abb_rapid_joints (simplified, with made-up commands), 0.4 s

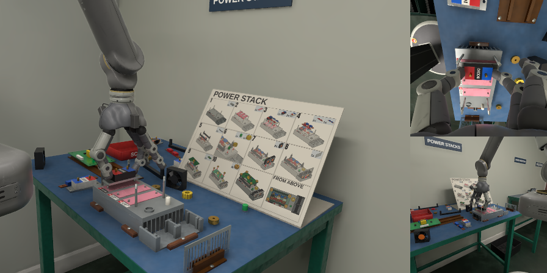R joints -9 18 -6 130 -6 36 5, 458 23 96, 0 0 -100, 97 -24 0, 55, tips 0 -41 175, 30 95 176, 0 37 178, -30 106 172. Torso joints 747. Base. Camera -134 -564 391, 84 49 -24, 51 -86 6
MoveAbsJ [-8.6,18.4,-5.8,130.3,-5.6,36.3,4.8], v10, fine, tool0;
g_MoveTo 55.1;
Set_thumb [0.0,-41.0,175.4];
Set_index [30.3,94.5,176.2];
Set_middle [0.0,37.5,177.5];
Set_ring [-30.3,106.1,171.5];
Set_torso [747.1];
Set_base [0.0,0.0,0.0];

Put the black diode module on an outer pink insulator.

MoveAbsJ [-8.9,18.7,-5.8,130.4,-5.4,35.8,5.5], v10, fine, tool0;
g_MoveTo 40.5;
Set_thumb [0.0,-25.6,172.4];
Set_index [30.3,94.1,176.3];
Set_middle [0.0,14.5,171.6];
Set_ring [-30.3,107.4,170.5];
Set_base [0.1,0.0,0.0];
